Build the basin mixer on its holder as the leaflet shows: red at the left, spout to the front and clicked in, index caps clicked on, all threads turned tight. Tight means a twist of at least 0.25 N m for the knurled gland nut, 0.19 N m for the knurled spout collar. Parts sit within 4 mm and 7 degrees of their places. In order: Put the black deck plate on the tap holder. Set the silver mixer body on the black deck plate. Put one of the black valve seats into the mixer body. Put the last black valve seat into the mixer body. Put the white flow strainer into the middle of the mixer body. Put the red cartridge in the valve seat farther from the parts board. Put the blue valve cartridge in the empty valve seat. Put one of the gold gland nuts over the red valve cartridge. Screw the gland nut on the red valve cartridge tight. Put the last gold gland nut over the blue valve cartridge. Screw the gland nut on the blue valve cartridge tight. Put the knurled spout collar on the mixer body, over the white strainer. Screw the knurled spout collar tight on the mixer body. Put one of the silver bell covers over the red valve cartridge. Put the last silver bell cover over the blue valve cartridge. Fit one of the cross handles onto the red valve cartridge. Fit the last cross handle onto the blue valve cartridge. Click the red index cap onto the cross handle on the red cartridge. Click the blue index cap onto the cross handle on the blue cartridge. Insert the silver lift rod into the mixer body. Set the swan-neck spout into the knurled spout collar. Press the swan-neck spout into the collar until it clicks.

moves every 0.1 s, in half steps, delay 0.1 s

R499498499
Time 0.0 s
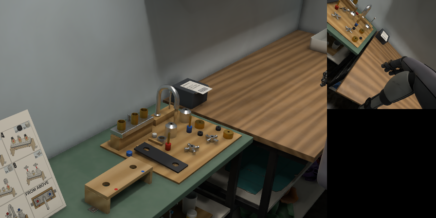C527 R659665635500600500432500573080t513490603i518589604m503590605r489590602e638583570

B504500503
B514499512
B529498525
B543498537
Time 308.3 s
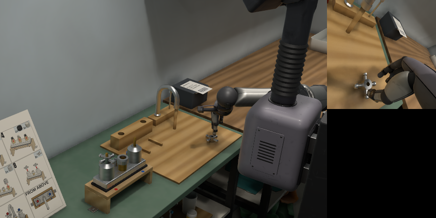C527 R564720650500600500498500600018t513517605i513561606m505536563r492534555e640668619

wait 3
R497498497
R496498499
hold
hold
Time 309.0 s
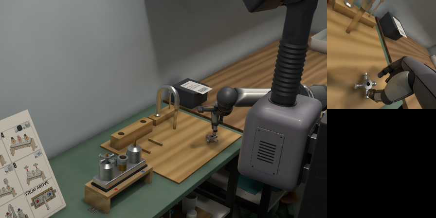C527 R564720650500600500498500600018t513517605i513561606m505536563r492534555e640667619

hold
hold
Re498486506
Re496472512
Re493462515
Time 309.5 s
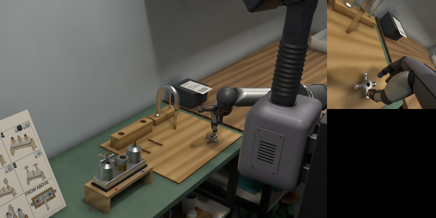C527 R564720650500600500498500600018t513517605i513561606m505536563r492534555e640667619

Re493460515
Re492460514
hold
hold
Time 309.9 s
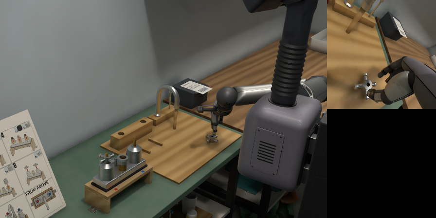C527 R564720650500600500498500600018t513517605i513561606m505536563r492534555e639661621

hold
hold
hold
R498510499
R498522499
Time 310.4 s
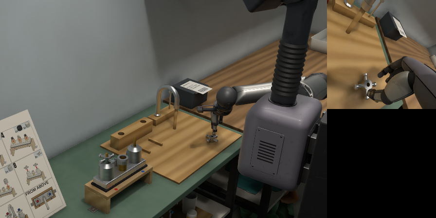C527 R564720650500600500498500600018t513517605i513561606m505536563r492534555e639659622

R498532499
R497536497501500498500
R498532499
R498526499
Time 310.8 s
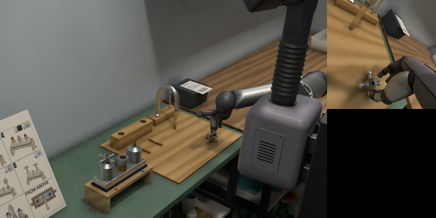C527 R564724650500600500498500600018t513517605i513561606m505536563r492534555e637658623

R498518499
hold
hold
hold
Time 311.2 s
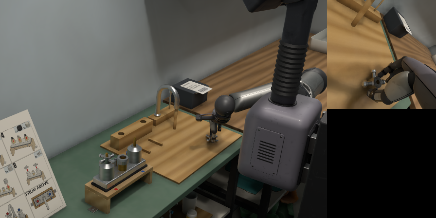C527 R563727650500600500498500600018t513517605i513561606m505536563r492534555e635656625

hold
Rt500505500i500494500
hold
Rt500505500i500494500
Rt499505500i500494500
Ri500494500
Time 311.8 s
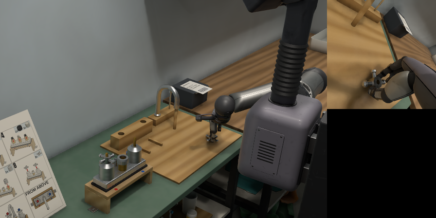C527 R563728650500600500498500600011t513522605i513556606m505536563r492534555e635656625

Rt500501500i500497499
Rt501505499i501493498m500500499
Rt501509497i501490496m500500497r500500498
R495490493i501491497
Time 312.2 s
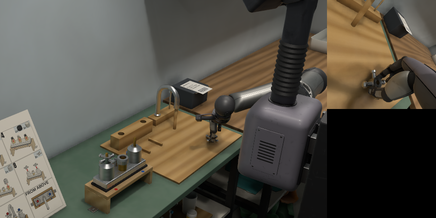C527 R563727650500600500498500600010t513522605i513554606m505536563r492534555e635656625

R487476487t501510497i502490497m500500497r500500498
R471460469m500500497r500500498
R449450446500498500500t501507499i501494499r500500498
R428444424500496500500t500506499m500500497r500500498
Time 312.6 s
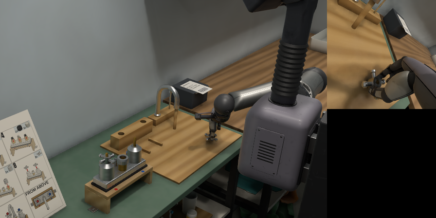C527 R562725649500600500498500600008t513523604i513553605m506537559r492534553e634655625

R413442410498494499500t501507498r500500498
R407440405t501508498i501492498m500500498r500501498e369412538
R405438401498496499500t501509498i501491497m500501498
R407438399500496500500t501510498i501490497r500501498
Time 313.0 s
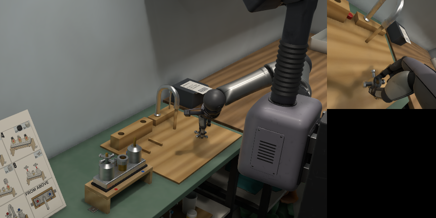C527 R550716637500600500496500600009t513523604i513553606m506537556r492535550e619644632

R407438399500494500500m500501498
R407438399500494500500r500501498
R407438399498494499500t501509498
R405438398498494499500e375450464
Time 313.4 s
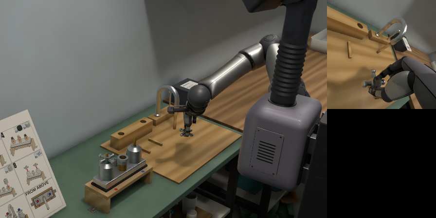C527 R536707622500600501493499600009t513523605i513553606m506538554r491536548e597632633

R407438399e381458456
R405438398499494502500e388464448
R407438399e394462440
R407438399499494502500e399468434
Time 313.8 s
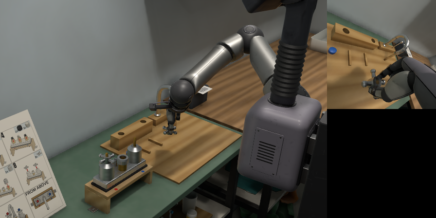C527 R521697607501600500491500600009t513523605i513553606m506538554r491536547e577625626

R407438399500494500500e404472428
R408440400e411478426
R410444402500494500500e416480419
R423462414e428492429
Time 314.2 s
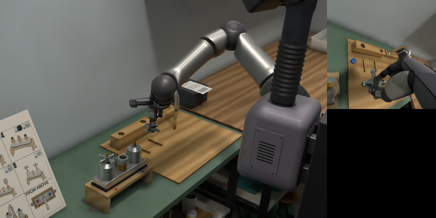C527 R506688591501600500488500599009t513523605i513553606m506538553r491536547e562620616

R443490436
R466508460
R482512481
hold
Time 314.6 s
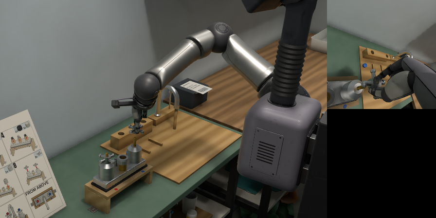C527 R496684580501600500486500599009t513523605i513553606m506538553r491536547e552619606

hold
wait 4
R504498498
hold
hold
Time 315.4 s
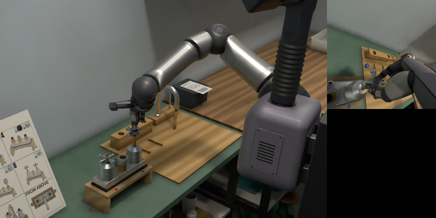C527 R495686579501600500486500599009t513523605i513553606m506538553r491536547e551620605

hold
hold
R504500498500498500500
R508502496
R508502496502498501500
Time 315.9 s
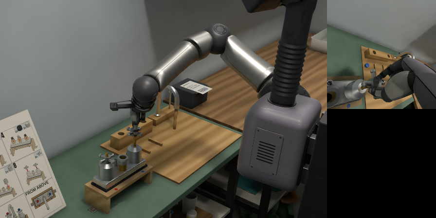C527 R495686579501600500486500599009t513523605i513553606m506538553r491536547e551620605

hold
R503506497
R501510498
R501516498
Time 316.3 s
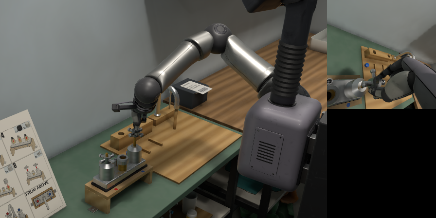C527 R496686579500600501485500599009t513523605i513553606m506538553r491536547e551619606

R501518498
hold
hold
hold
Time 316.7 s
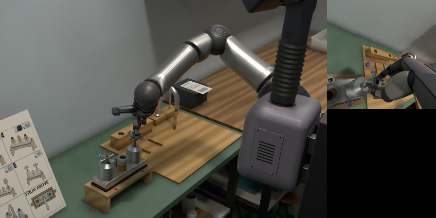C527 R496689579500600501485499599009t513523605i513553606m506538553r491536547e551620605

hold
R501514498
R500526497
R501534498
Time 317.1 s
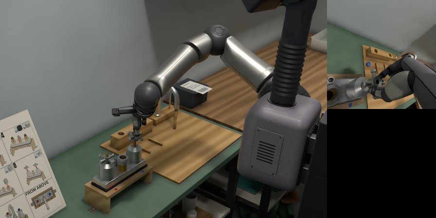C527 R496690579500600501485499599009t513523605i513553606m506538553r491536547e550621605

R501532498
R501522498
Rt500507498i501494498
Rt500502500i500498500
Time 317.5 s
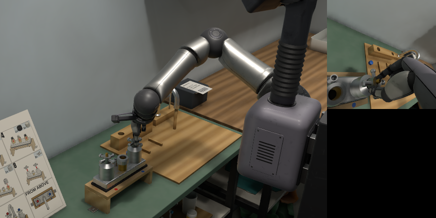C527 R496695579500600501485499599009t513523605i513553606m506538553r491536547e549623605

Rt500499500i500501500
Rt500498500i500502500
Rt500497500i500503500
Rt500496500i500504500
Rt500495500i500506500m500500503r500499504
Rt500497500m500499506
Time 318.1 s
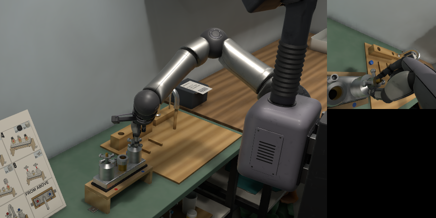C527 R496695579500600501485499599014t513520605i513557606m506538553r491536547e549623605

Rm500499506r500499504
Rm500499505r500499504
Rm500500504r500499504
hold
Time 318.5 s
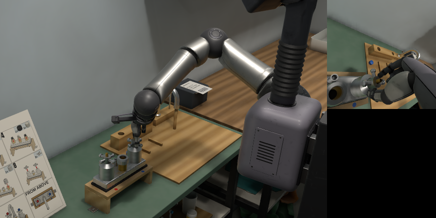C527 R496695579500600501485499599019t513517605i513561606m506537560r492535552e549623605

hold
hold
R500484497r500500501e505500507
R500468497
R501454498
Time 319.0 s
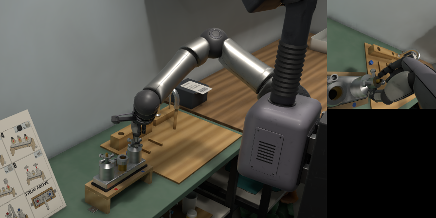C527 R496695579500600501485499599019t513517605i513561606m506537562r492534555e549623605

R501454498
R501464498
hold
hold
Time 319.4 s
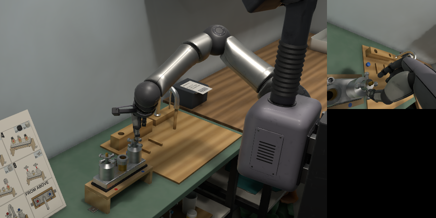C527 R496688579500600501485499599019t513517605i513561606m506537562r492534556e551620605

hold
hold
hold
Rt500497500i500504500m499500503
Rt499489501i501513501m499503518
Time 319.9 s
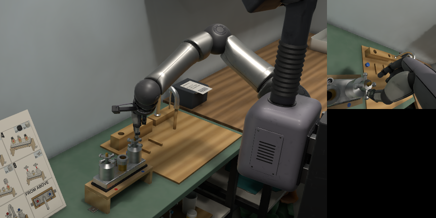C527 R496687579500600501485499599019t513517605i513561606m506537562r492534556e551620605

Rt500479500i503519500m498522536
Rt500476499i505522499m498541539
Rt500482497i505514498m500549524
Ri505509498m502535508
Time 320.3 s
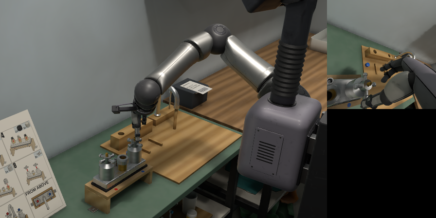C527 R496687579500600501485499599065t513495605i516583606m503563603r492534556e551620605

Rt500497499i503504499m502518500
hold
Rt501499500
Rt500499500
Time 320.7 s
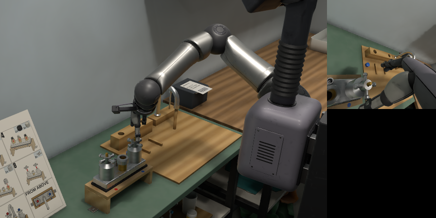C527 R496687579500600501485499599080t513490603i520589604m505589605r492534556e551620605

hold
R500498500500498500500t500504501i500494501m500496500
R502492514500494500500t500512501i500486501m500488500
R504486534500490500500t500514501i500486501
R506490566500484500500i500489500m500488500e546500548
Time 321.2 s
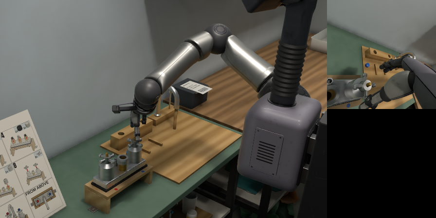C527 R496687580500600501483500599073t513495604i520579606m505582605r492534556e551620606

R509500597500480500500i500489500m500488500e564506564
R510510621500476500500i500489500m500488500e578516576
R512516635500474500500t500502498i500490500m500488500
R514518639500474500500t500509500i500495500m500495500
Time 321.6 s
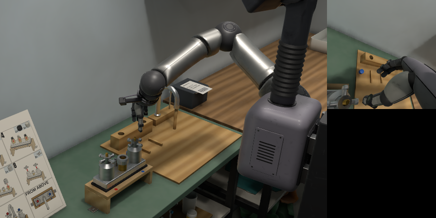C527 R497687595500600500473500596050t513504605i520566606m505568605r492534556e560620614

R515518641500472500500t500512500i500497500m500495500
R515518641500472500500t500503500m500499500e591530556
R514518642502472501500t500502499i500496499m500495499r500500499e586536549
R514518642502474501500t500502500i500499500m500499500r500499500e580538541
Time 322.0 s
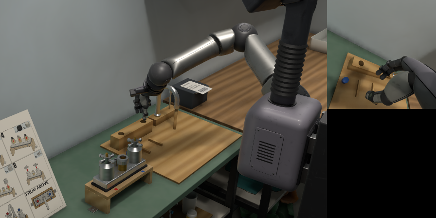C527 R499690617500600500459501591037t513513605i520562606m505562605r492534556e574623624

R511518642502474501500t500505500
R512520641502474501500t500501500m501500500
R512520641502472501500t500505499i500498499m500498499r500500499
R514528639502472501500t500502500i500501500m501500500r500501500
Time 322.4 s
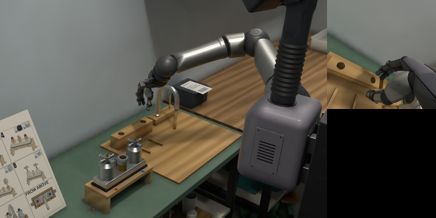C527 R501693640500600500446500584033t513515604i520561606m505561605r492533556e585629630

R513538637502472501500i500501500m500501500
R512560625500474500500e510544510
R509580610502476501500e492552509
R508600583
